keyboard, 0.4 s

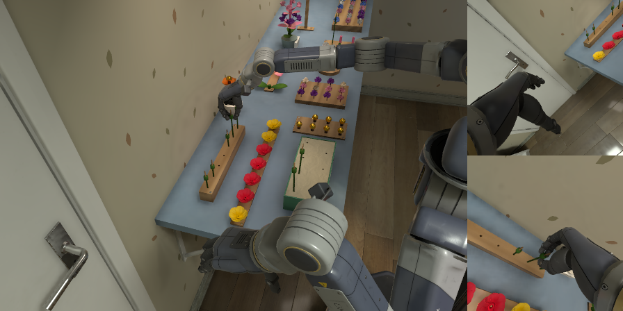R -55 739 982, 0 100 0, -95 0 32, 9, tips 15 34 125, 24 58 125, 6 58 125, -10 41 66, -21 39 59. L -18 569 314, 0 100 0, 84 0 -54, 96, tips 15 12 123, 21 -106 124, 4 -106 125, -13 -107 122, -28 -104 102. Base. Camera 872, -4 69 73, 100 6 0

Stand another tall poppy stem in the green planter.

R> r5 x2 little 0 0 -1
